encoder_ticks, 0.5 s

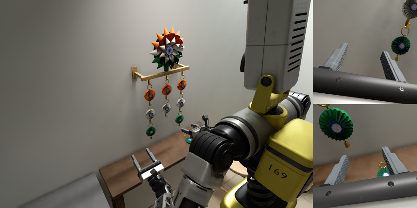R joints -6 12 -37 116 -44 -52 -127, 452 -96 138, 94 0 -34, -1 -100 0, 68. L joints -15 41 -35 103 -112 -57 -43, 408 252 160, 95 0 32, 0 -100 0, 68. Torso joints 460. Camera -160 530 801, 72 -47 -50, -55 -83 -1
1981,2189,1631,3368,1550,1462,601,68,1880,2511,1644,3217,777,1404,1557,68,460

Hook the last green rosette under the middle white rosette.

2070,2202,1668,3367,1851,1247,445,68,1880,2511,1644,3217,777,1403,1557,68,460
